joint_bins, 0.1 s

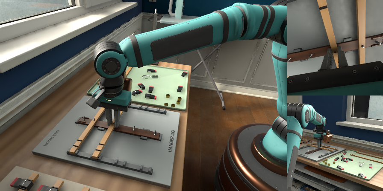R joints -20 28 76 0 76 117, 875 299 43, 0 0 -100, 99 -12 0, 14. Base. Camera 738 764 467, 7 -83 -55, -99 -12 4

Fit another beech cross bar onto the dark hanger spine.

128 128 128 128 128 128 0 128 128 128
